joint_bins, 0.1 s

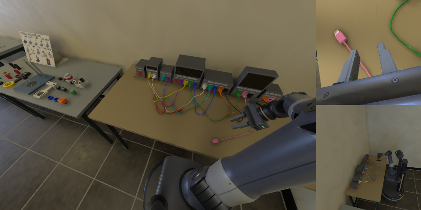R joints 34 24 93 22 84 -138, 382 -121 97, -7 49 -87, 99 12 -1, 34. Torso joints 414. Base. Camera 12 176 593, 58 19 -79, 31 -95 0

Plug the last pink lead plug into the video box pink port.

124 124 136 120 129 111 79 128 128 128 128
